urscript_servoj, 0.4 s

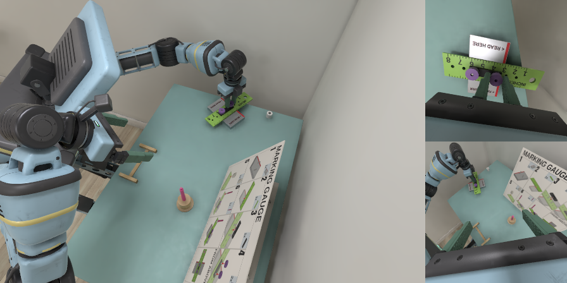R joints 145 39 -47 106 -76 103 34, 433 -144 381, 46 45 -77, 69 -72 0, 110. L joints 121 34 -72 66 -99 104 166, 645 284 56, 0 0 -100, 70 71 0, 26. Torso joints 309. Base. Camera 647 -447 862, -6 55 -84, 99 11 0
servoj([2.5344, 0.6840, -0.8181, 1.8552, -1.3197, 1.7965, 0.5933]) # right
rq_move(0) # right
servoj([2.1174, 0.5865, -1.2571, 1.1529, -1.7221, 1.8216, 2.9043]) # left
rq_move(194) # left
set_torso([0.309])
set_base([0.000, 0.000, 0.0000])

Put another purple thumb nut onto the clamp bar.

servoj([2.1119, 0.5883, -1.2621, 1.1550, -1.7218, 1.8135, 2.8002]) # left
rq_move(254) # left
set_base([0.000, 0.000, -0.0001])
